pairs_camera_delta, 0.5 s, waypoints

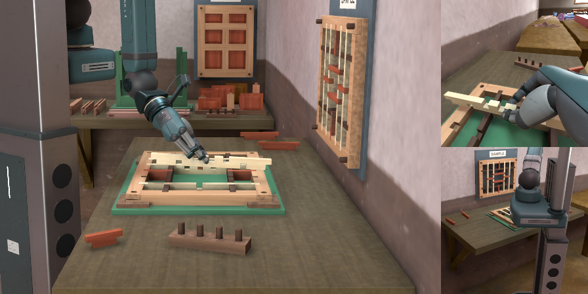R -37 22 1345, 67 73 16, -2 23 -97, 1, tips 15 35 124, 16 57 125, 7 45 63. Base. Camera 413, 1 -97 -22

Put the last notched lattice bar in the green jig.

position x=-27 y=+5 z=+36 rotation rx=+1.2 ry=+0.0 rz=+0.4 grip=-1 thumb thumb_x=+2 thumb_y=+10 thumb_z=-3 index index_x=+2 index_y=-10 index_z=-4 middle middle_x=+0 middle_y=+0 middle_z=+0 | base forward=+0 left=+0 turn_left=+0.0
